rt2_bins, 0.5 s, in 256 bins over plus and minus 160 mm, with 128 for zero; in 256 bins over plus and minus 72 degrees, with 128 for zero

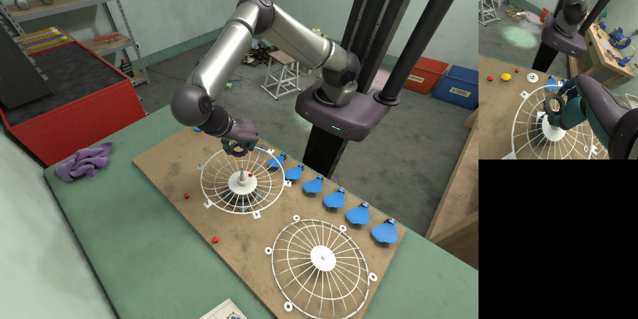R 499 -49 183, -4 -11 -99, -94 33 0, 29, tips 15 16 124, 15 75 125, 6 45 62, -10 42 56, -22 42 51. Base. Camera 795 263 626, -45 -48 -76, -70 71 -3

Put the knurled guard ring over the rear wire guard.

0 146 152 111 128 128 131 218 128 128 128 128 128 128 128 128 128 128 128 128 128 128 128 128 128 128
